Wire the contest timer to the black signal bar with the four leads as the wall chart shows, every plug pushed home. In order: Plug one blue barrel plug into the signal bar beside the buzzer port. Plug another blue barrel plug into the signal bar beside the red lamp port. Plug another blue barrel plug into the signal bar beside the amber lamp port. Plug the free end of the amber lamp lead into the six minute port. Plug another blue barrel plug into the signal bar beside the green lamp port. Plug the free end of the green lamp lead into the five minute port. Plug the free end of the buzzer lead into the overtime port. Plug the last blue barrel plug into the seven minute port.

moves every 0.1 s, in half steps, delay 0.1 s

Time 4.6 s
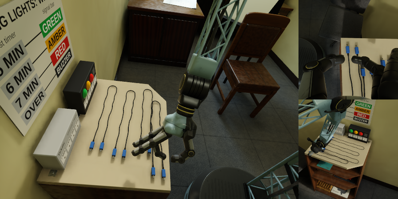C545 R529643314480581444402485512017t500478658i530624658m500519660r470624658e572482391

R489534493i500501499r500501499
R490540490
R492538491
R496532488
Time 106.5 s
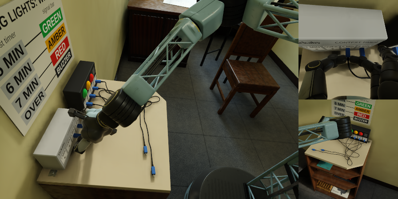C545 R448646334442581513511492599006t500484657i530595676m500513660r470595676e562532393

Rt500498500m500502501
Rt500496500m500504501
Rm500504501
Rt500498500m500504500
Ri500510495r500510495
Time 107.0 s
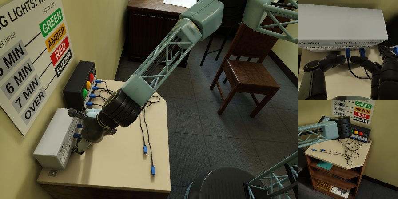C545 R447646334443581513511492599013t500480657i530595676m500517661r470595676e562532392

Ri500517491m500501499r500519489
Ri500517491r500520488
Rt500500501i500516489r500519487
Ri500514489r500513491
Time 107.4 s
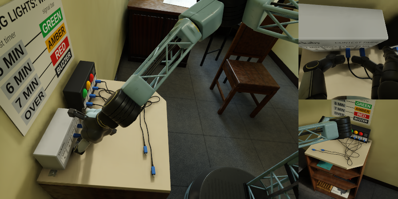C545 R447646334443581513511492599015t500480657i530609669m500518660r470610668e562532392

Ri500511491r500508493
R503498500t500499500m500501500r500504497
R507494499r500502498
R516486500i500502499
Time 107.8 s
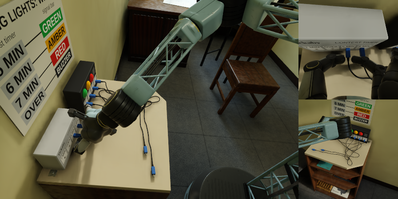C545 R447646333443581513511492599015t500480658i530623658m500519660r470623658e562532392

R527478499500498500500t500499500
R539474497500494500500r500503497
R545480495500486500500r500503497e528478531
R548490492501476502500e535484533
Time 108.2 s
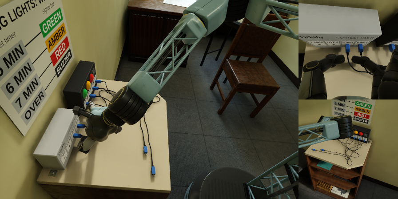C545 R453642333442581512509492599017t500479658i530625657m500519660r470621660e565528396

R549498491501468502500e540486537
R548504489501464502500e536482532
R548506489500462503500r500503497e539484533
R547506488500462503500
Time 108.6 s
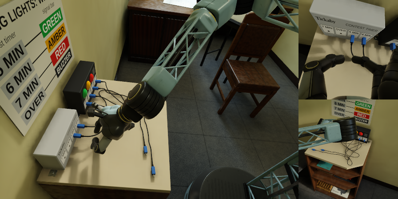C545 R461640331440580502492491599017t500478658i530625657m500519660r470620661e572525403

R550508488500462503500
R548504487500462503500r500503497
R548506489498462504500r500503497
R547506488497460503500r500506494
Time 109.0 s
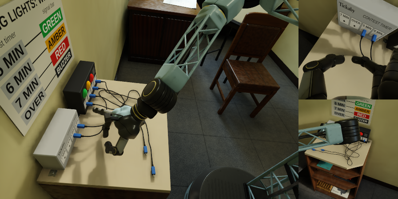C545 R473642328440578485463489592017t500478658i530625657m500519660r470618662e579521408

R548508489498460501500
R547506488500462503500
R548506487500462500500
R548506489500462500500
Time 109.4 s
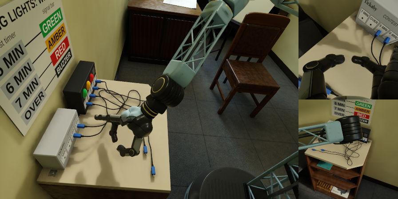C545 R483643325444577468439488578017t500478658i530625657m500519660r470619662e583515410

R546506486502460499500
R546506486503460497500
R544504488503462497500
R546504486503462497500
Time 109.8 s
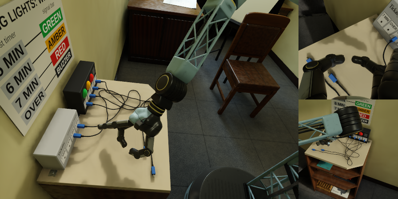C545 R493645322455577455420487558017t500478658i530625657m500519660r470619662e581505407

R547506488504462499500
R546506486504462499500
R547506488504462499500
R544504488504462499500
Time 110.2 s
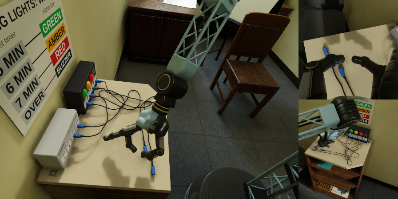C545 R503646319468579447407485534017t500478658i530625657m500519660r470619662e576498401

R543504486504462499500
R540506486504466499500e466476461
R529504492504474499500e474478467
R518502493502482499500
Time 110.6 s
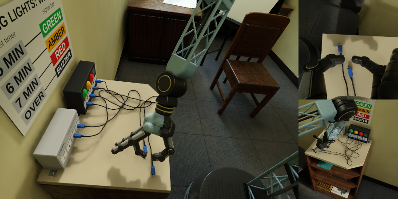C545 R513647316482580443402484508017t500478658i530625657m500519660r470619662e572493395

R510502497
hold
hold
hold
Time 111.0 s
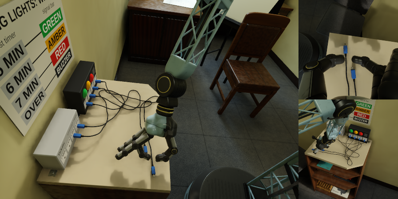C545 R516647315487581442401484500017t500478658i530625657m500519660r470619662e570492393

hold
R502504499
R502508499501502502500
R502516496501504502500
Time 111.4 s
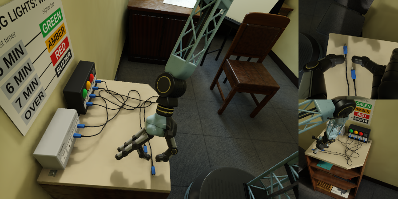C545 R516648315487581442401485500017t500478658i530625657m500519660r470619662e569492393

R505522493502506499500
R505526491502506499500
R504524489
R504518489500504500500
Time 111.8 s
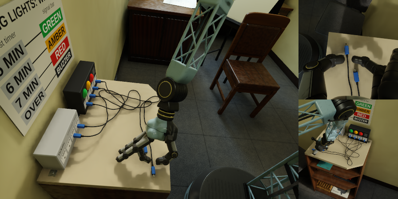C545 R516652314486581443401485503017t500478658i530625657m500519660r470619662e569496394

R502510490
R501506492
hold
R501504494
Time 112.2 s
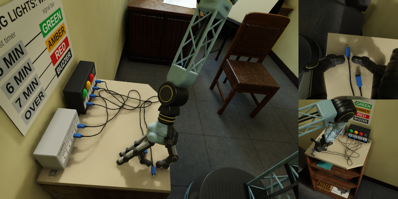C545 R517654312485581444401485505017t500479657i530625657m500519660r470619662e568498394

R500504497t500498502
Rt500501502m500497500
Rt500503502m500495500
hold
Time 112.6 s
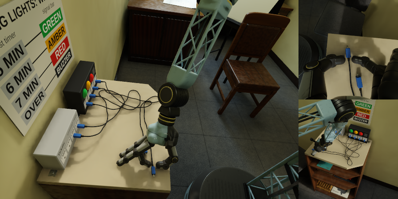C545 R517654312485581444401485505015t500480656i530625657m500519660r470619662e568498394

Rt500503502m500495500
Rm500495500
Rt500498501m500498499
Rt500501499i500497503m500494496r500503497
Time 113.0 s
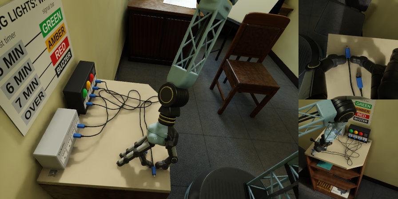C545 R517654312485581444401485505007t500484657i530625657m500514661r470619662e568498394

Rt500504497i500493506m500489493r500499501
Rt500506497i500493506m500488493r500495504
Rt500507497i500492506m500488494r500494504
Ri500492506r500493505
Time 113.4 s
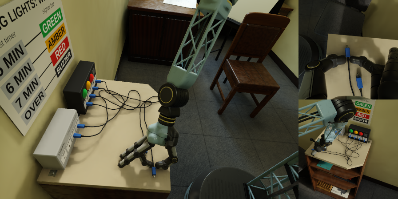C545 R517654312485581444401485505006t500483656i530619662m500513659r470616664e568498394

Ri500492506r500493505
Ri500492505r500492505
R500500500500500500500i500492505r500492505
R500494500i500493504r500492505
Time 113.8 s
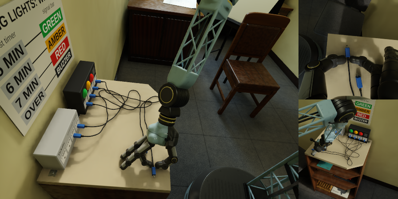C545 R517654312484581444401484505006t500483656i530610668m500513660r470613667e568499394

R503482500500502500500i500492504r500492505
R500470500499504498500t500508496i500493504r500492505
R491466502502510499500t500507497i500494503m500491495r500493504
R478470505503520497500t500504498i500494503m500495497r500494503
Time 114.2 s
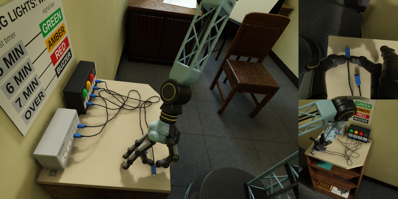C545 R517650312483581444402484507006t500483657i530600674m500512660r470604672e570496395

R468476505505528496500i500496501m500495498
R461482506506534498500i500497501m500494497r500497501
R455486508507538497500t500505497m500492496r500497501
R454486509507538497500t500506496m500491495r500497501
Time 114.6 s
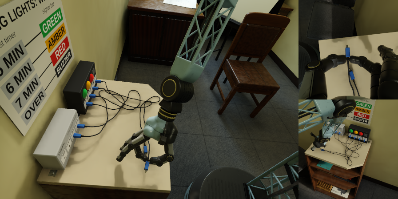C545 R510645313474584452405486527006t500483657i530595676m500512660r470598675e570490393

R454486507506538498500t500507496m500490495r500497501
R454486507505538496500m500489494
R455486508506538495500
R453486505506538495500t500509495m500487494
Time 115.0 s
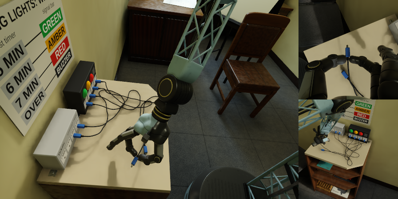C545 R501643315466586462414487549006t500483657i530595676m500512660r470595676e568487389

R453488505505538496500e480490472
R452488508505538496500e481492474
R454492509503538497500e485504484
R453496505498538501500e490520500
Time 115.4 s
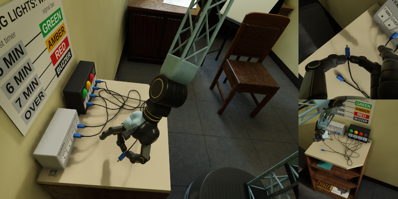C545 R490640317460589477433489573005t500484657i530595676m500513661r470595676e563484382

R452500508495538504500e497540518
R454502509497536505500e500550526
R452502508497538505500e499554524
R453504505496538508500e498558523
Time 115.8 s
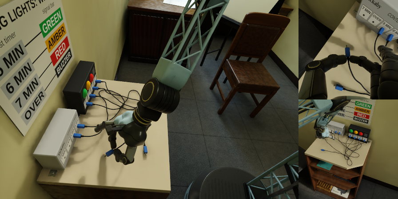C545 R481640319455588485452490587005t500484657i530595676m500513661r470595676e562490383

R451504506496538508500e495560519
R451504509498538510500e492556512
R451502506498538510500
R453504505498538510500
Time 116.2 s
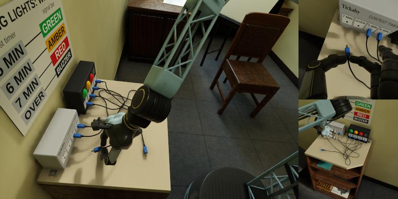C545 R469641321447585498482491598005t500484657i530595676m500513661r470595676e560501386

R453506505498534510500
R454510507499528508500
R456512502499520506500
R460516502500512503500
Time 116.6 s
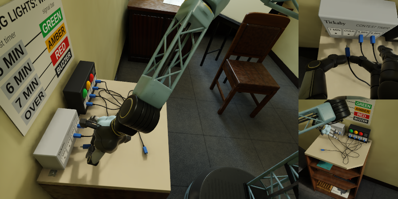C545 R461642322444583508503493600005t500484657i530595676m500513661r470595676e556510384

R467516501501506502500t500507496i500499500m500488493e486524486
R478512502t500507497r500499500
R490508500501500502500t500504499m500492496r500499501
R496502498t500505498m500491495
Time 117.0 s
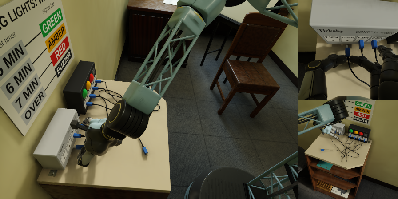C545 R453645322444582511509493599005t500484658i530594676m500513661r470595676e553515381

R499500498t500506497m500489494
Rt500507496i500501500m500488493r500499500
Rt500508496m500487493
Rt500509495m500486491
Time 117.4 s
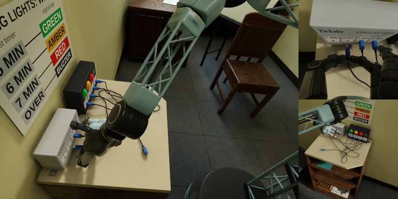C545 R453646322444582512509492599005t500484658i530594676m500512661r470594676e553515380

Rm500485491
hold
hold
R496500501t500511494m500482489
R493498501501504502500
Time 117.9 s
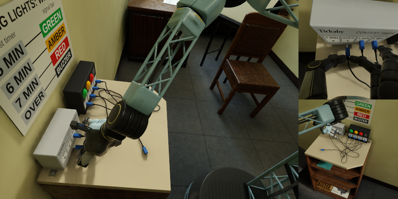C545 R453646322443582511509492599005t500484658i530595676m500512661r470595676e553515380

R490498500t500512493m500481488
R487498500501504502500
R487500500
R489500499
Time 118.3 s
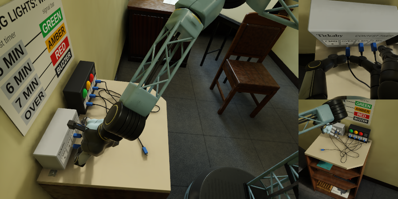C545 R451645322443581514512492599005t500484659i530595676m500512661r470595676e552516379

R487500500
R486498501
R481498502
R478500502
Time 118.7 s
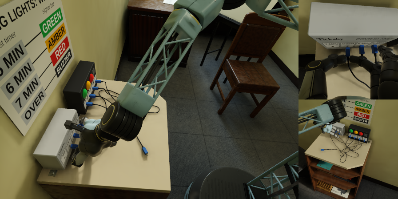C545 R449645322443581514512492599005t500484658i530595676m500512661r470596676e551516378

R477500500
R480500501
R483500501
hold
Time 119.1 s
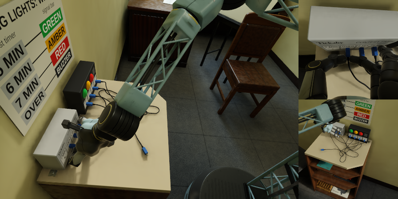C545 R447645322443581514513492599005t500484658i530595676m500513661r470596675e550516377

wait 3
R488500502
R493500501
R496502501
R498502501500500500500m500481489r500499501
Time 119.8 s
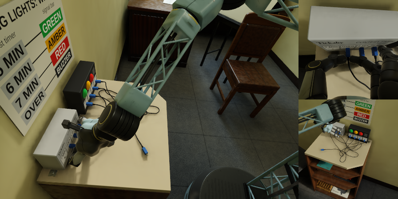C545 R447645322443581514513492599005t500484658i530595676m500513661r470596675e550516377

R500502500t500508495i500508496m500486492r500506497
Rt500501498i500517491m500497497r500516491
Rt500496499i500522487m500504499r500525484
Rt500495500i500522485m500506500r500521486
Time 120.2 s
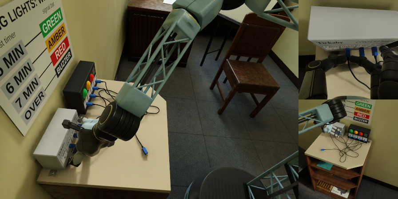C545 R448645322443581514513492599005t500484658i530602673m500513661r470602672e550516377

Ri500515489m500506500r500516488
Rr500506495
Rt500499500i500503497m500501500
hold
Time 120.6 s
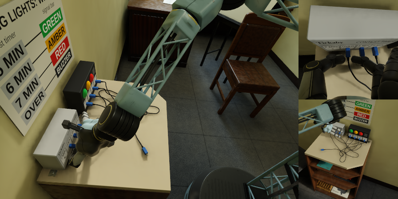C545 R447646322443581514513492599016t500480658i530623659m500519660r470625657e550516377

Ri500503497
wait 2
R506494501t500499500m500501500
R516486500e509490511
R528478500500498500500e516482520
R537474501500494500500e521476526
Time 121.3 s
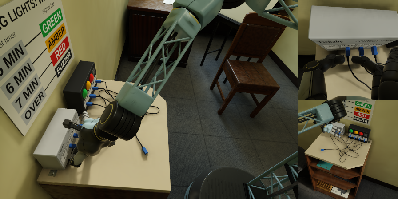C545 R449644322443581514513492599017t500479658i530622659m500519660r470625657e551515378

R539476504500486500500
R542484504500478500500
R540492508502470499500
R539496510502464499500
